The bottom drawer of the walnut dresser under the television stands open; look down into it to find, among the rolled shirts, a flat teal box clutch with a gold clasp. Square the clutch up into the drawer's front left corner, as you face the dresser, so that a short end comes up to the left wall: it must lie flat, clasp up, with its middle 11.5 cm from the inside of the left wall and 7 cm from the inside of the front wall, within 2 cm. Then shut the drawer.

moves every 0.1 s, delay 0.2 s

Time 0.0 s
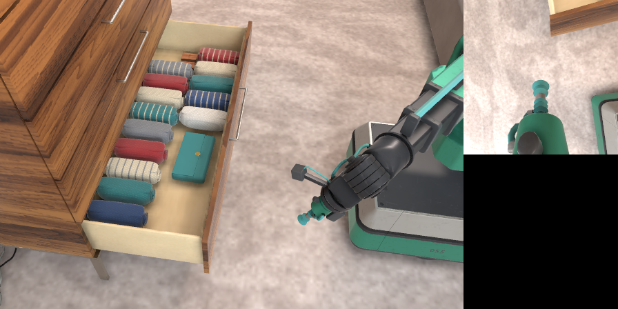C550 R540699371452587504512502599040e580659387

hold
R497502504
R493505512499501499500
R487510523498503497500
R481515533497505497500
R477519540498507497500
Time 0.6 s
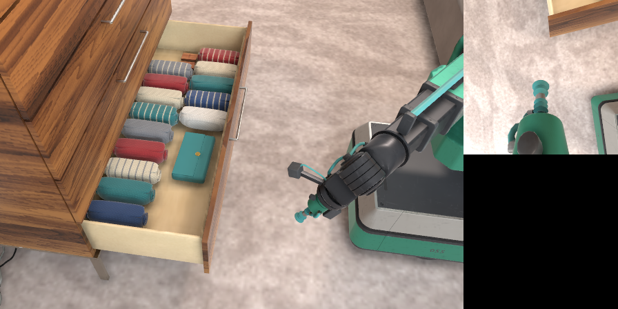C550 R537701376453588504514503599040e577661391

R475520543498507497500
R474520544498507497500
R475520545498507496500
R475521545498508496500
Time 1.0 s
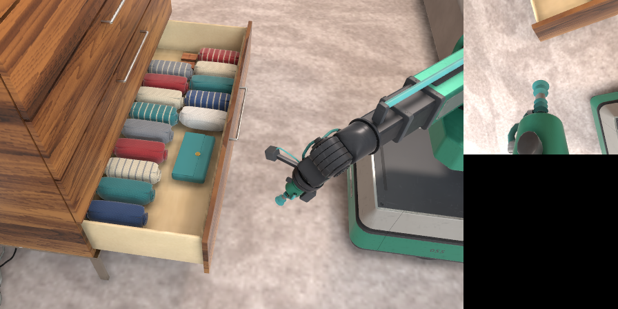C550 R527709393458590505523506597040e568667405

R474520544498508497500
R474521545498507497500
R474520544498507496500
R474521545498507496500
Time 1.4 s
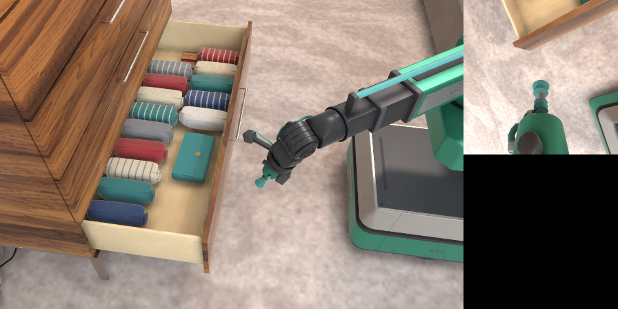C550 R516718412463593506534507594040e556673420

R474521544498507496500
R474520545498507496500
R474520544498507495500
R475520543498507495500
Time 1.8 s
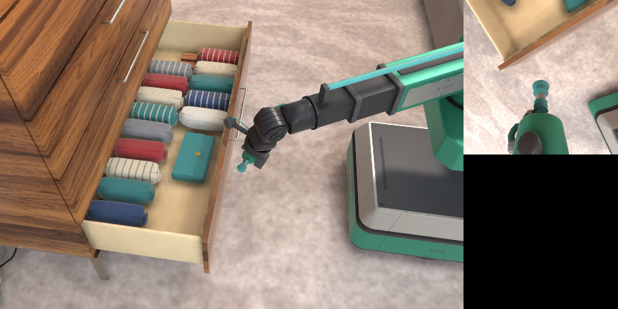C550 R507725428469595506542508590040e547678432

R475520544498507496500
R475520544498507496500
R475520544498507495500
R473520545498507495500
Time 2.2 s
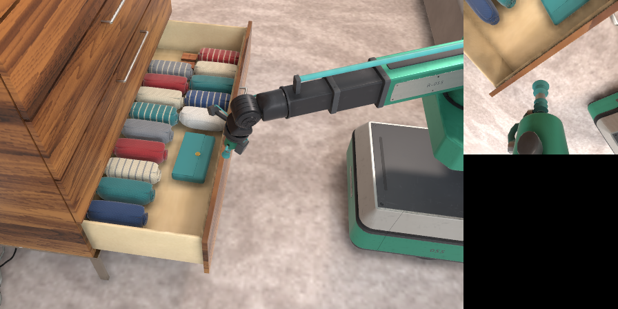C550 R495735448476597506553508585040e531686451

R474521544498507495500
R475522544497507495500
R475524543497506495500
R476527541498506495500
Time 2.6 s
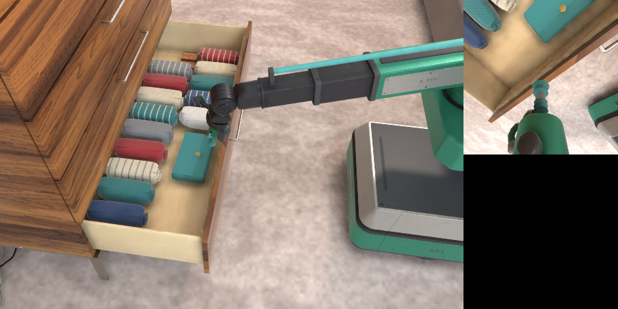C550 R485743467484599504561507579040e517693467

R476530540498506495500
R478533539498506494500
R479536537498505494500
R480537533498505495500
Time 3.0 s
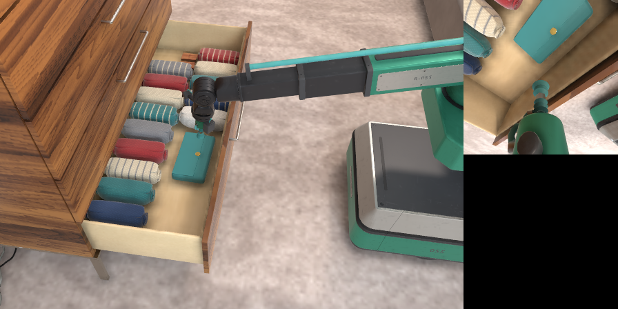C550 R475756484492600501568504573040e503703483

R482538530499505496500
R486535525500505497500
R490526518500503498500
R494515511500502498500
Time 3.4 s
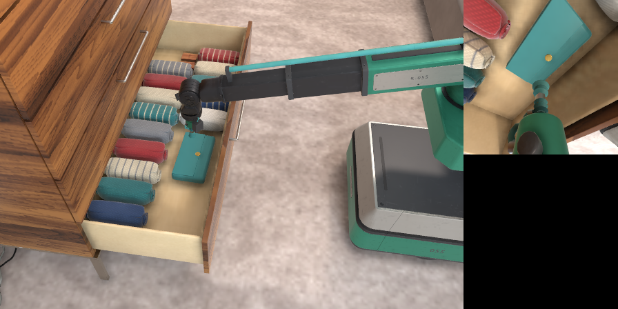C550 R468771496499600500573501568040e493717494

hold
hold
hold
R500502499
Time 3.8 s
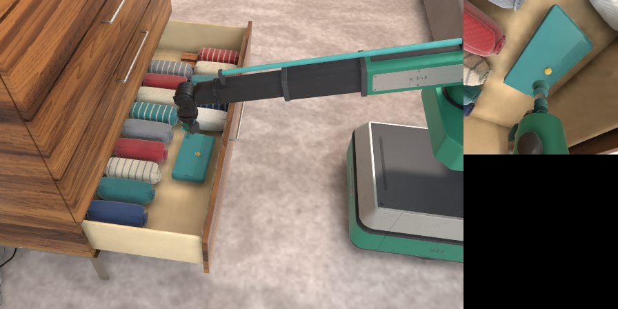C550 R466775499500600500575500567040e490720497

R500509499
R499518499
R499528498500500501500
R499534498
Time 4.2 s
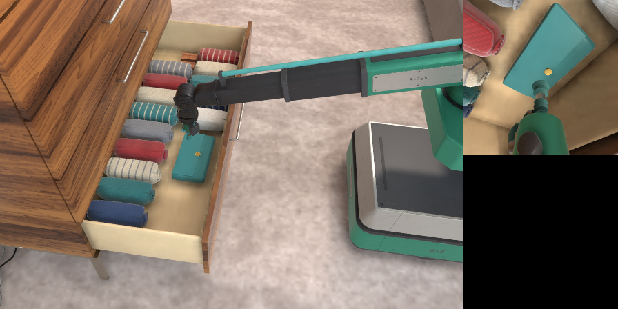C550 R466778499500600500575500567040e490724497

R499534498
R499529499500500500460
R500520500
R501514500
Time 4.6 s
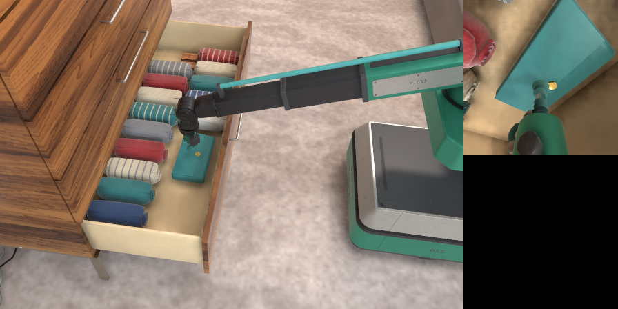C550 R466792498499600500575500567040e490735496

R500510500
R500509500
hold
hold
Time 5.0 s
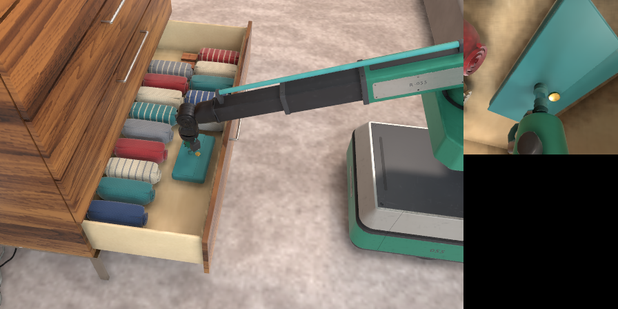C550 R466796498499600500575500567000e490739496

R500501500
R500496500
R500489500
R500483500
R500484500
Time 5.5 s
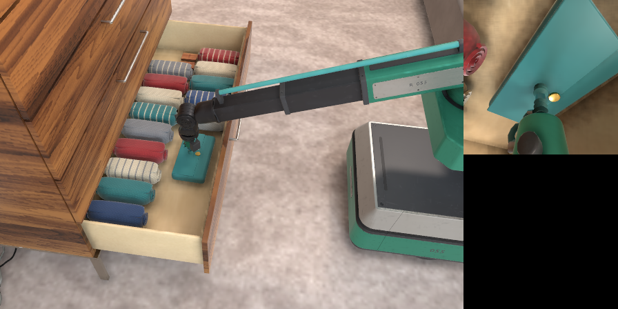C550 R466795498499600500575500567000e490738496

R500487500
hold
hold
hold
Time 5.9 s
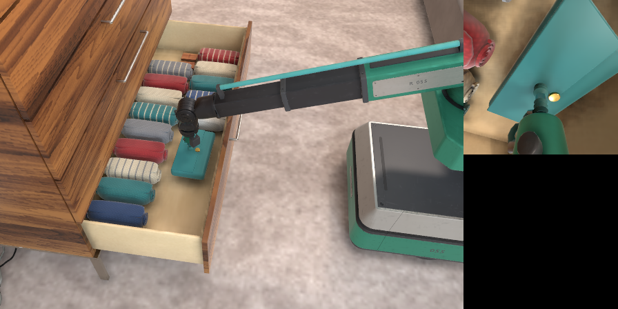C550 R466790498499600500575501567000e490734496

R500499500
R500499499
R500499492
R499499483
R498499471
R498499463500499499500
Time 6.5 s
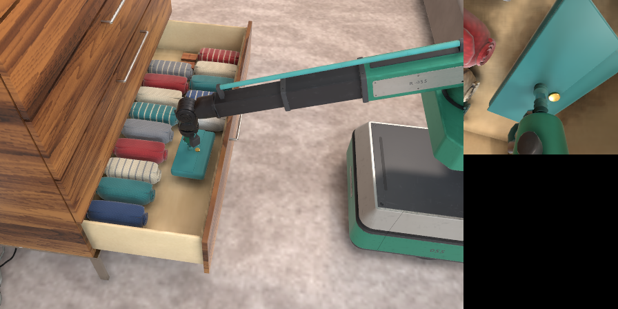C550 R466790496499600500575500567000e490734493

R498499457
R498499456500499500500
R497500455
R497500455
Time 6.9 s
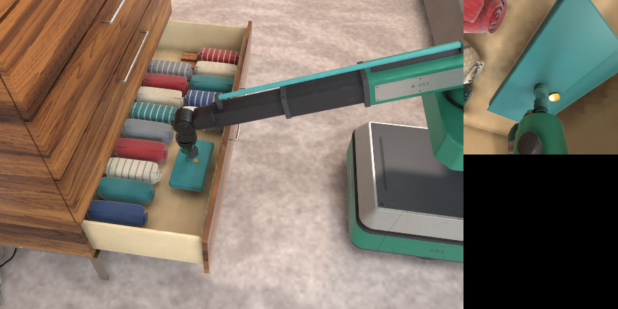C550 R465790482500600500574500567000e489734482

R497499455
R498499456500499500500
R498499454
R498499455500499499500
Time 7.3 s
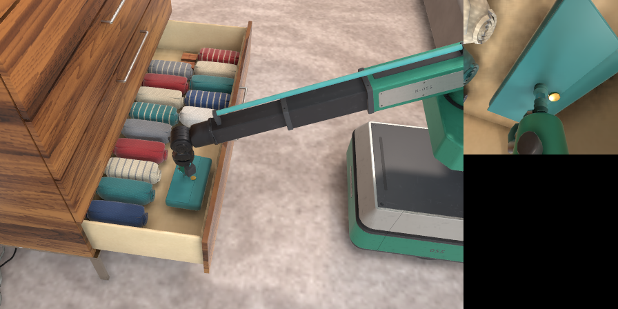C550 R464790462500600500574500568000e487734462

R498499456
R498500457
R499504462499499500500
R500508468
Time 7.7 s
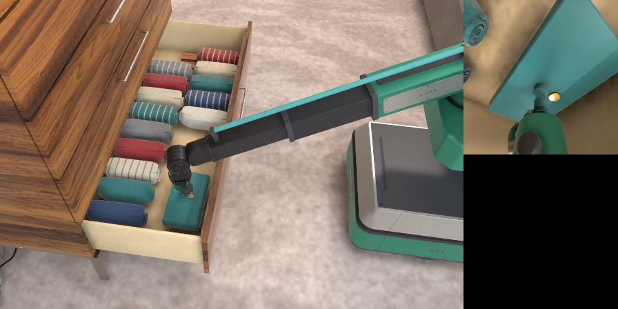C550 R463790443501600501573499569000e486734445

R501510480
R502510489
R501510496
R501509499500500500530
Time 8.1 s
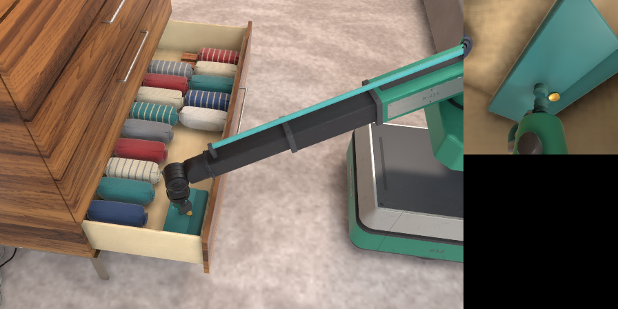C550 R463793432500600500572500569000e486737438

R500504500
hold
hold
hold
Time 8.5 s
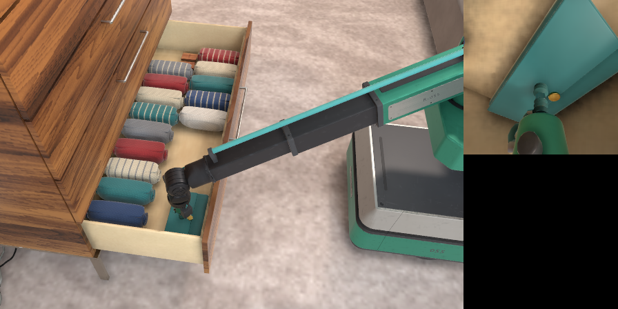C550 R463796431500600500572500569040e486740437

hold
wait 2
R500491500
R500480500
R500465500
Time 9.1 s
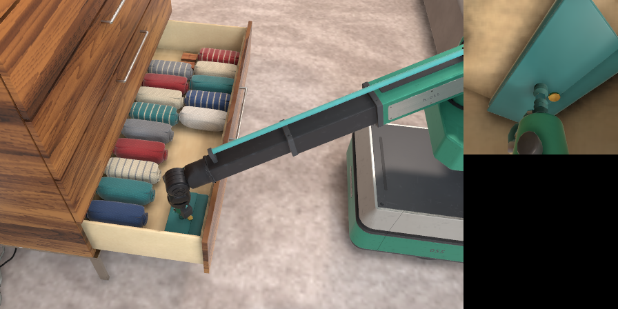C550 R463796431500600500572500569040e486739437

R501455501500500501500
R503446502500500503500
R505446504499500504500
R507447505498500506500
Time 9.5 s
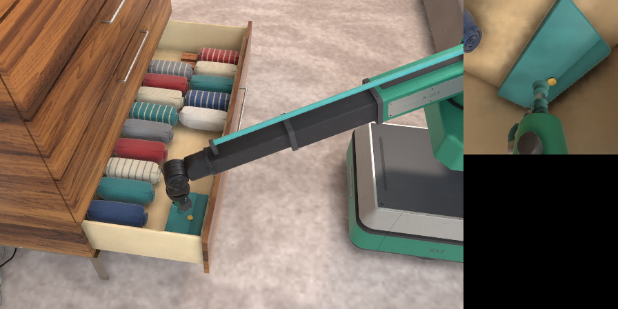C550 R463781431499600500572500569040e488723437

R508449506498500507500
R507458505499500507500
R505469504499500505500
R503484502499500503500
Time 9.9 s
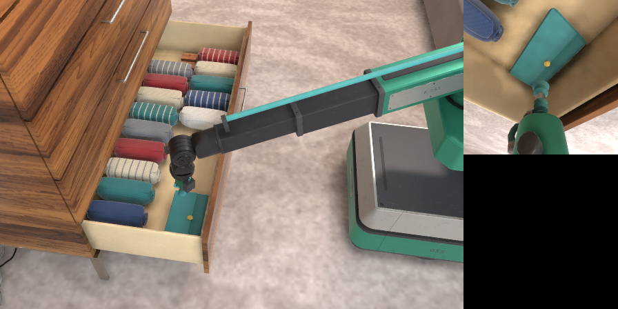C550 R466759433491600498572508569040e496705440

R501494501
hold
hold
R507500506499500504500
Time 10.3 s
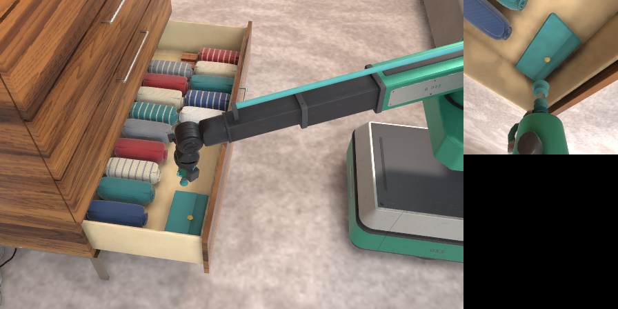C550 R467753434487599497571512569040e498701441

R515499512498500508500
R525498520498500513500
R530498525498500517500
R534498527497500519500
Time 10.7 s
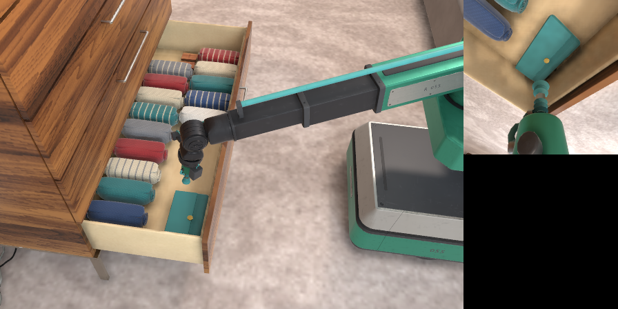C550 R471753437479598495570518569040e508702446

R534498527497500519500
R533498527498501519500
R533498528499501519500
R533499528499500518500
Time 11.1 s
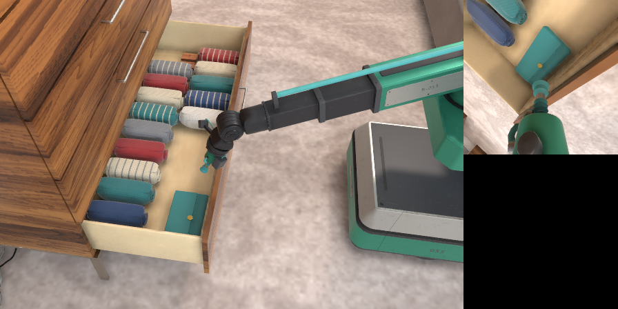C550 R485752448455589492563538568040e534704458

R534503530500501519500
R531511532501501518500
R529521533502501516500
R520533533502502512500
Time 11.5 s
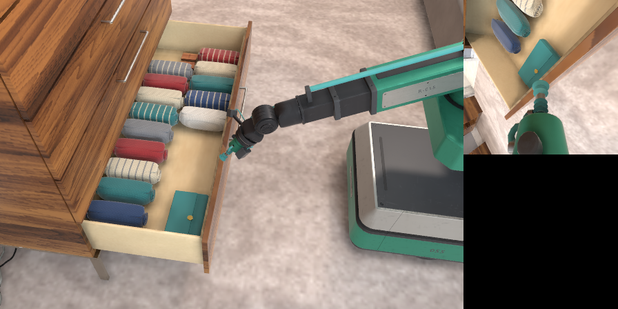C550 R497752459436576492553552567040e552708466

R510538529503502509500
R495531523503502506500
R483516514502501504500
R476507508
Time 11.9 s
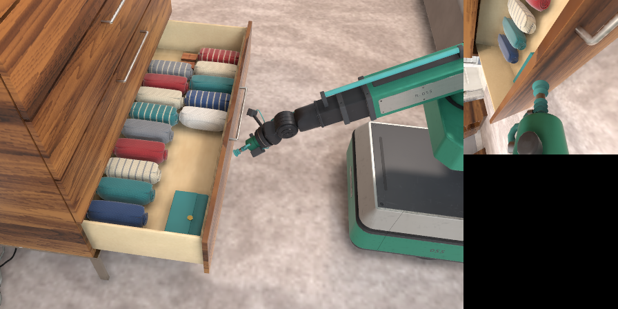C550 R506764472422563495544559568040e566723475

R474502505501500501500
R468500505501501501500
R458499506501501502500
R448501507
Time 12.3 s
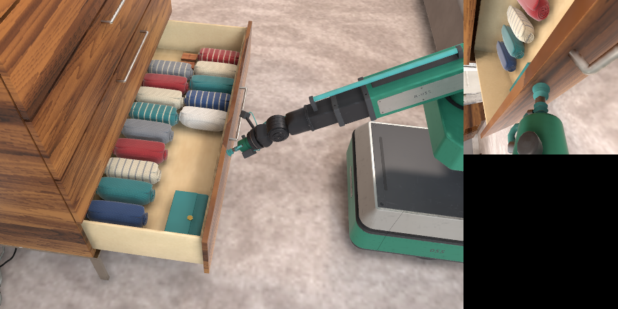C550 R497768476420560497542559569040e556729478

R443501508501500501500
R443501508501501501500
R443500508501501502500
R443500508
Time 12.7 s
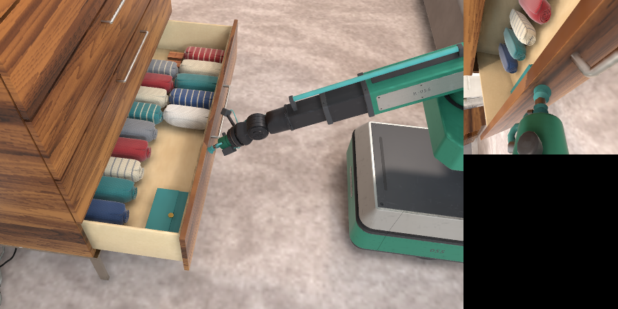C550 R477768479418558499541559569040e537731480

R443500508501500501500
R444500508501501501500
R443500508501501502500
R444499508
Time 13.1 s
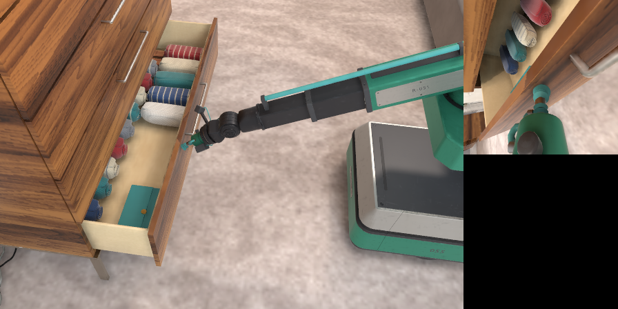C550 R455769482417556500541559570040e516733483

R443500508501500501500
R443500508501500501500
R445500508
R452500507500501501500
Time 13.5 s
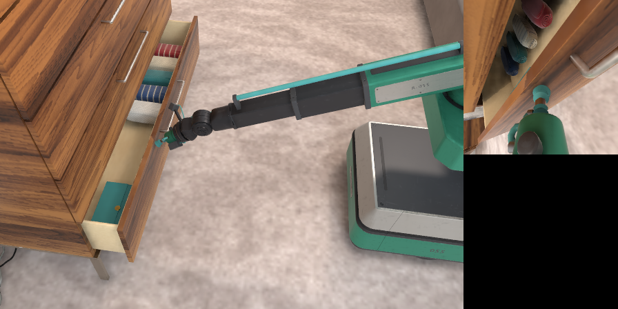C550 R433768486416554502540559570040e495734485

R460500506500501501500
R472500504
R481500503
R488499501
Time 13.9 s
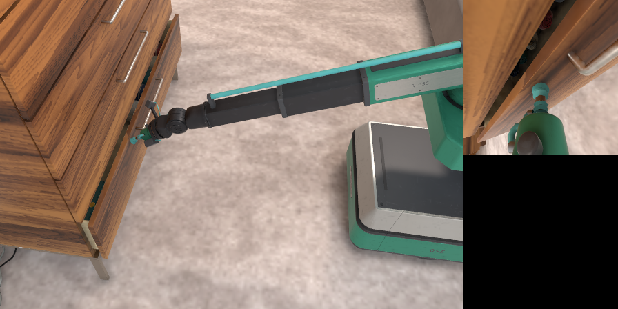C550 R415769488415553502539560570040e479735487

R491499501
R494499501
hold
hold
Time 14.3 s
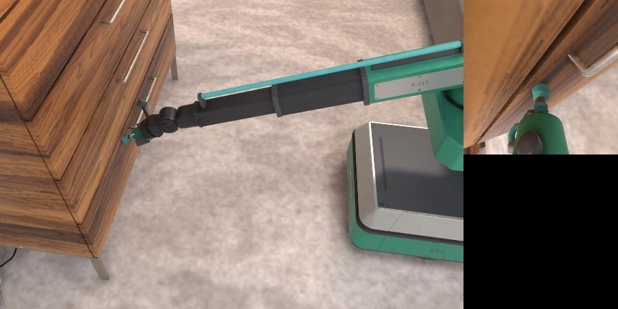C550 R411768489415553502539560570040e475735487

hold
R505497499
R515493497
R529488495500500499500
R540485494500500498500
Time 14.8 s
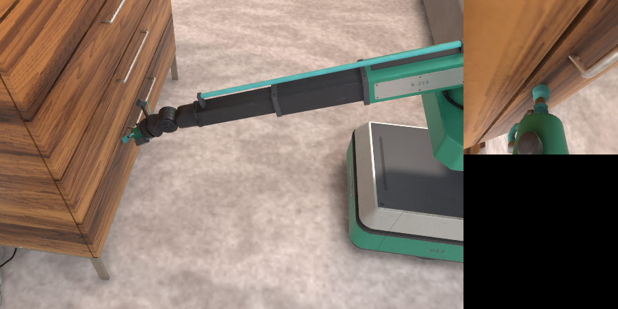C550 R412768489415553502539560570040e478734487

R546483493499499498500
R544484493499499498500
R535487494
R525491496500500499500
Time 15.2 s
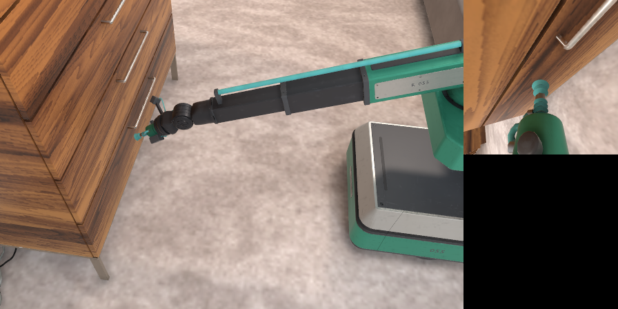C550 R428762487416555501540559570040e495727485

R513496498
hold
hold
hold
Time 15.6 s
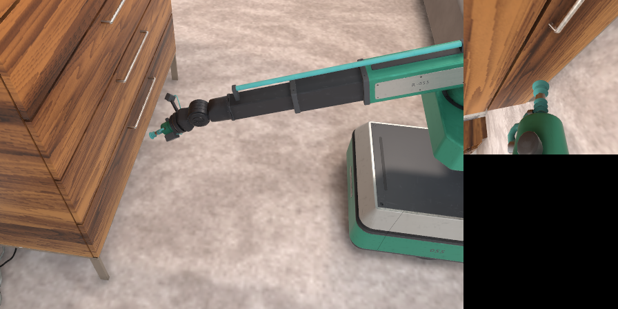C550 R437758485417556501541559570040e501724484

hold
hold
hold
hold
